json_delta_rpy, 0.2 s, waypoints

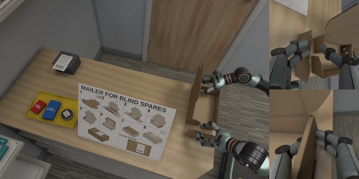R 714 -84 28, 76 39 -52, 35 -92 -17, 5, tips 0 -12 143, 12 11 145, -12 10 144. L 642 196 101, 64 -36 -68, 13 -82 56, 23, tips 0 22 145, 12 -22 147, -12 -16 146. Base. Camera 806 591 905, 22 -49 -84, -90 -43 1

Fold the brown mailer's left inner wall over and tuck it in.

{"right": {"position": {"x": -0.9, "y": 0.6, "z": -6.0}, "rotation": {"roll": 0.4, "pitch": -2.2, "yaw": 0.5}, "grip": 0.00, "thumb": {"thumb_x": 0.0, "thumb_y": 13.8, "thumb_z": -6.3}, "index": {"index_x": 0.0, "index_y": -11.9, "index_z": -4.9}, "middle": {"middle_x": 0.0, "middle_y": -13.0, "middle_z": -5.7}}, "left": {"position": {"x": 0.7, "y": -0.3, "z": -0.8}, "rotation": {"roll": -0.2, "pitch": 0.0, "yaw": 0.0}, "thumb": {"thumb_x": 0.0, "thumb_y": 0.3, "thumb_z": 0.1}, "index": {"index_x": 0.0, "index_y": 0.1, "index_z": 0.1}, "middle": {"middle_x": 0.0, "middle_y": -1.1, "middle_z": 0.2}}}
